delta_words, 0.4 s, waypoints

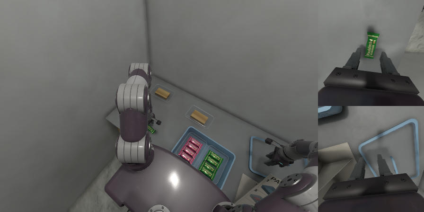R 630 800 164, 1 100 0, 62 0 78, 38. L -75 870 419, 0 100 1, -68 1 -74, 56. Base. Camera 934, 0 83 56, 100 0 0

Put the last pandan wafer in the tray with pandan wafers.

R right 0 L right 3 down 48 near 2 tipaway 0 B500500500
